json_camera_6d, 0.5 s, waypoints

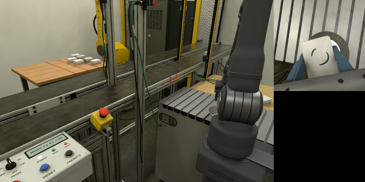R 463 45 997, 15 65 74, 94 14 -31, 61. Camera 561, 0 -91 -41
{"arm": {"position": [0.463, 0.045, 0.997], "rotation": [0.302, -0.747, 0.593, 0.942, 0.137, -0.307], "gripper": 0.061}}

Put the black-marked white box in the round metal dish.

{"arm": {"position": [0.470, 0.077, 1.002], "rotation": [0.328, -0.742, 0.584, 0.931, 0.148, -0.334], "gripper": 0.052}}
